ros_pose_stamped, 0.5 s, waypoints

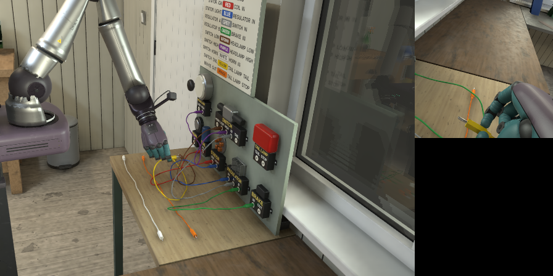R 427 -181 165, 36 -12 -93, -28 -96 2, 0, tips 17 35 107, 19 54 109, 7 45 63, -10 43 56, -22 42 51. Base. Camera -85 -1220 742, 49 78 -39, 86 -50 7
pose: {position: {x: 0.4268, y: -0.1808, z: 0.1648}, orientation: {x: 0.972, y: -0.137, z: 0.190, w: 0.036}}
gripper: {position: 0.0000}
thumb: {thumb_x: 0.0170, thumb_y: 0.0347, thumb_z: 0.1070}
index: {index_x: 0.0186, index_y: 0.0544, index_z: 0.1086}
middle: {middle_x: 0.0068, middle_y: 0.0449, middle_z: 0.0626}
ring: {ring_x: -0.0098, ring_y: 0.0431, ring_z: 0.0559}
little: {little_x: -0.0221, little_y: 0.0416, little_z: 0.0509}
base: {forward: 0.0000, left: 0.0000, turn_left: 0.000}

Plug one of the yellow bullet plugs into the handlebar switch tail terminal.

pose: {position: {x: 0.5525, y: -0.2034, z: 0.2091}, orientation: {x: 0.980, y: -0.053, z: 0.188, w: 0.020}}
gripper: {position: 0.0001}
thumb: {thumb_x: 0.0170, thumb_y: 0.0406, thumb_z: 0.1040}
index: {index_x: 0.0202, index_y: 0.0474, index_z: 0.1047}
middle: {middle_x: 0.0068, middle_y: 0.0450, middle_z: 0.0626}
ring: {ring_x: -0.0099, ring_y: 0.0433, ring_z: 0.0557}
little: {little_x: -0.0215, little_y: 0.0416, little_z: 0.0516}
base: {forward: 0.0001, left: 0.0000, turn_left: 0.001}
